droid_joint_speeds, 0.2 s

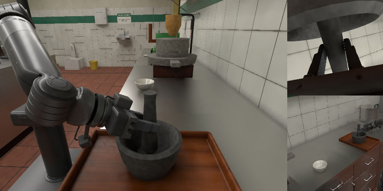R joints 65 50 19 67 53 66 73, 639 -487 998, 77 44 -46, -50 87 0, 36. Camera 649 -848 1219, -6 92 -37, 100 6 -2

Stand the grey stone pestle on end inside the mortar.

[0.01, 0.06, 0.00, 0.04, 0.02, -0.04, -0.09, 1.00]
